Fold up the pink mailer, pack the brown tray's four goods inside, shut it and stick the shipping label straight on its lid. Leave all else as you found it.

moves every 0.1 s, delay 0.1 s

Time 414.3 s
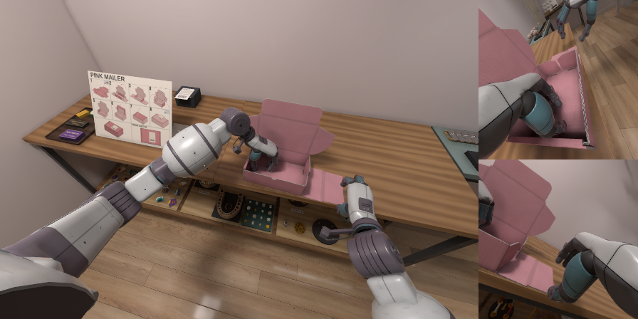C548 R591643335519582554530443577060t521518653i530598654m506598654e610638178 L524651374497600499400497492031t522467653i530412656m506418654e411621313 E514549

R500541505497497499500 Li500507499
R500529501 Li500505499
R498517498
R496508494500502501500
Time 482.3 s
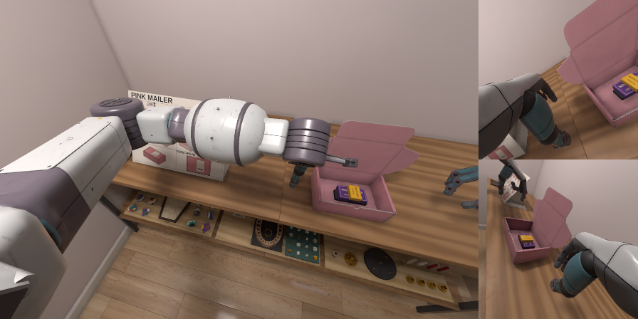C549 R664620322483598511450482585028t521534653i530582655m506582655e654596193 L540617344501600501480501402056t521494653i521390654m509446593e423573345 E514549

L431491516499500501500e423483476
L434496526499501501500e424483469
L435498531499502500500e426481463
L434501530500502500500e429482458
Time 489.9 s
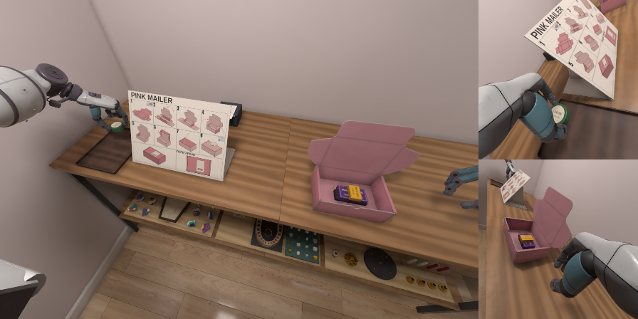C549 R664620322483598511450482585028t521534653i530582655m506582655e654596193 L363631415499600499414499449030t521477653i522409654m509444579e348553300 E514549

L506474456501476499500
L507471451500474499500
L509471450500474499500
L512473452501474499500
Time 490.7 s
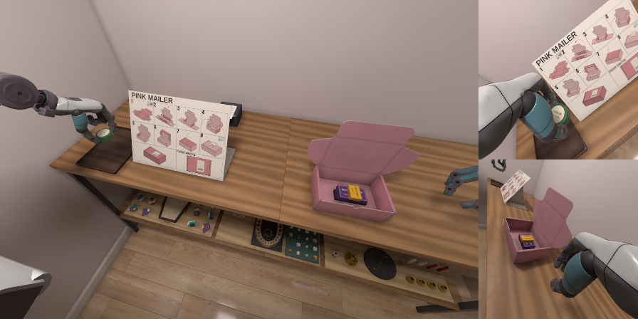C548 R664620323484598511450482585028t521534653i530582655m506582655e654596194 L380611379500600500462500408030t521477653i522409654m509444579e329533253 E514549

L566502482499497499500e502505512
L566500483500497499500
L566502482
L565499483499498499500
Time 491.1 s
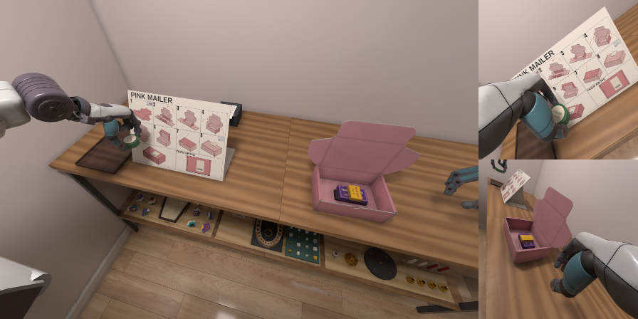C549 R664620322484598510450483585028t521534653i530582655m506582655e654595193 L408611370500600500467500406030t521477653i522409654m509444579e329534256 E514549

L565500483499497499500
L566501483
L567503489500498500500
L567504498500497500500e527526560
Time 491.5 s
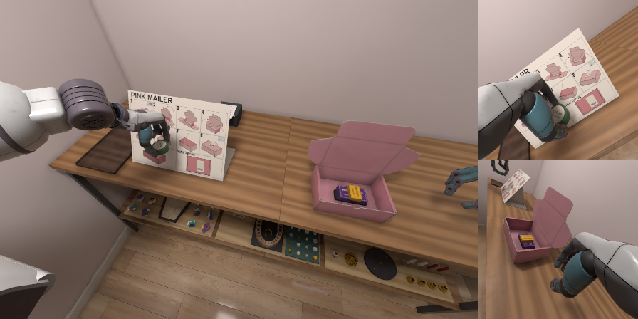C549 R664620322484598510450483585028t521534653i530582655m506582655e654595193 L437611363500600500470500405030t521477653i522409654m509444579e333540270 E514549

L568504502499498500500e534525565
L569503502499498500500e539524565
L569504497500498500500e545525562
L568502492501498500500e549525558
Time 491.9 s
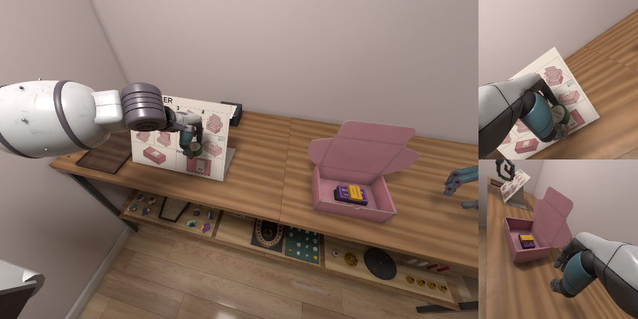C549 R664620322484598510450483585028t521534653i530582655m506582655e654595193 L466613363500600499474499404030t521477653i522409654m509444579e346551297 E514549

L567501486500498500500e552523554
L566501482500498500500e558523551
L564498478500498500500e562519547
L562500473500498501500e565518543
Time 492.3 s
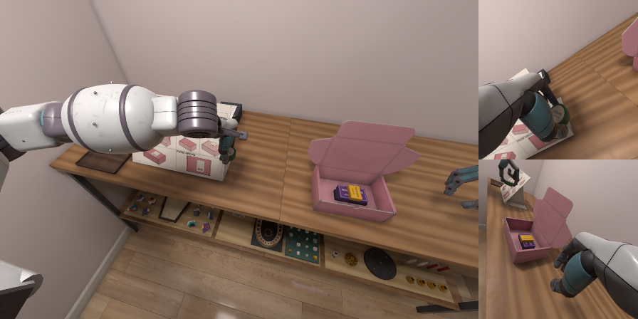C549 R664620322484598510450483585028t521534653i530582655m506582655e654595194 L494614358501600500477500403030t521477653i522409654m509444579e369562321 E514549

L560499469500498501500e568517538
L559499466500498500500e571516533
L560504474e572516528
L563509486e572516522
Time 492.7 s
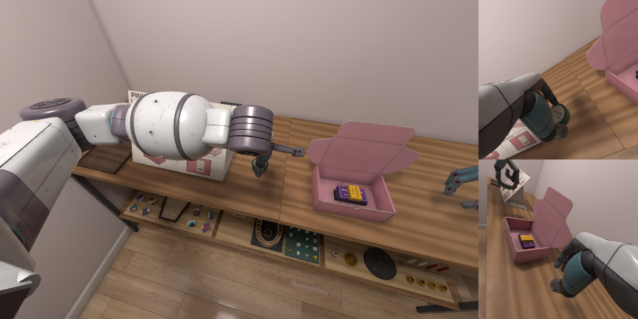C549 R664620322484598510450483585028t521534653i530582655m506582655e654595194 L520613345500600500480500402030t521477653i522409654m509444579e397569338 E514549

L565512497e571514516
L566513502e569511511
L566514503e567510507
L566514504e565508503
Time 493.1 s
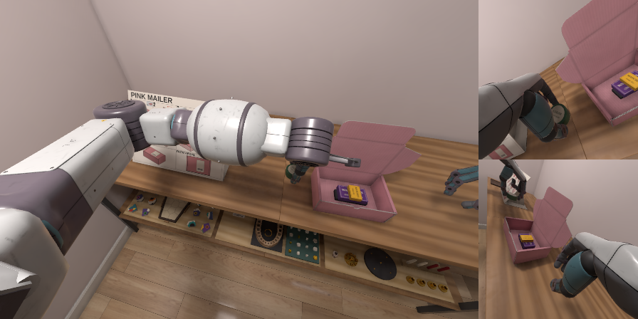C549 R664620322484598510450483585028t521534653i530582655m506582655e654595193 L548619343500600499480499402030t521477653i522409654m509444579e428575346 E514549

L565514504e562507499
L563517504e559507495
L551532504t502488498e545514491
L535548504e529522488
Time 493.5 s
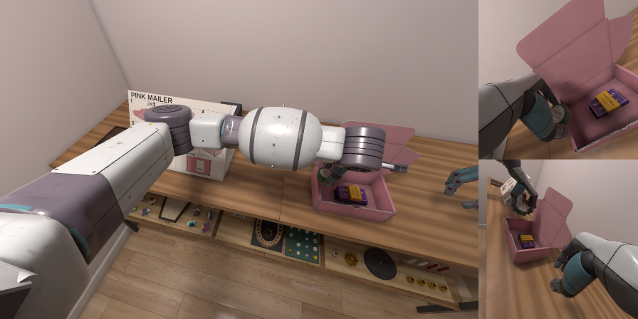C549 R664620322484598510450483585028t521534653i530582655m506582655e654595194 L576626345499600499480499402030t522477653i522409654m509444579e456578346 E514549

L516556503501500499500e512526488
L503555502e500525489
L499540501e497519492
L501523501e499511495
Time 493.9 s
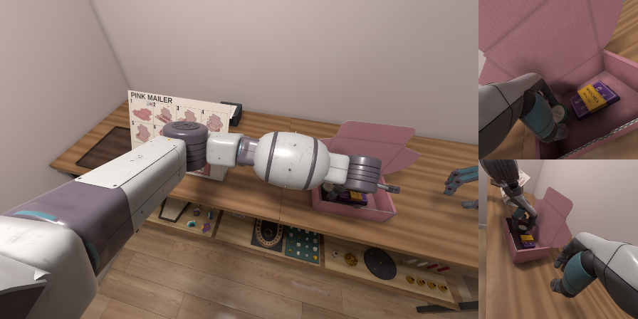C549 R664620322484598511450483585028t521534653i530582655m506582655e654595193 L583648345499600499480499402030t523477653i522409654m509444579e464588341 E514549

L502511500
L501506500
hold
hold
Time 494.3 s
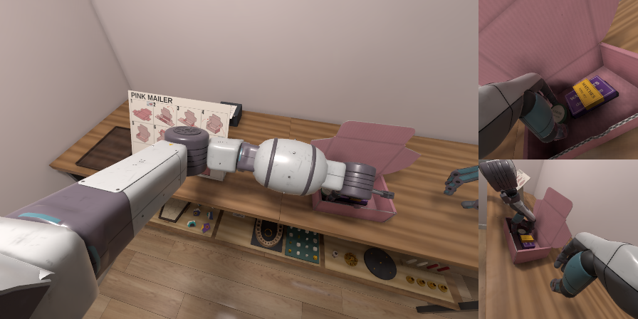C549 R664620322484598511450482585028t521534653i530582655m506582655e654596194 L584652346500600500480500402030t523477653i522409654m509444579e464591340 E514549

hold
hold
Re497506503
Re491517508
Re486526513
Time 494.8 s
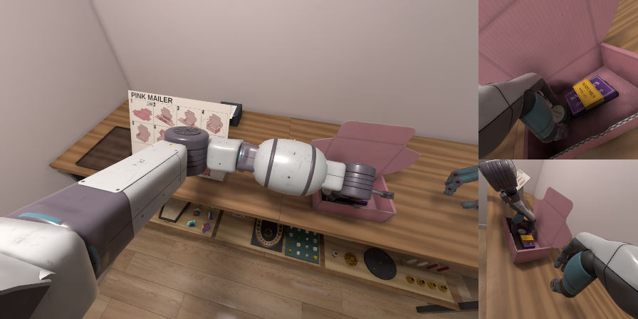C549 R664620322484598511450482585028t521534653i530582655m506582655e654597194 L584652345500600500480500402030t523477653i522409654m509444579e464591340 E514549

Re484528516 Lt500489499
Re484527518
Re484525519
Re483524520
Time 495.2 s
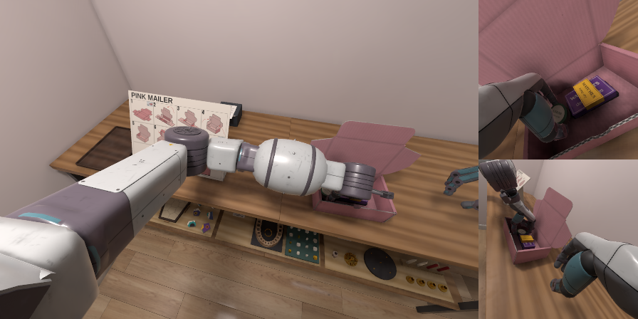C549 R664620322483598511450482585028t521534653i530582655m506582655e647608200 L584652346500600500480500402030t522477653i522409654m509444579e465591340 E514549

Re482523522
R499500501e485518519
Re493509511
hold
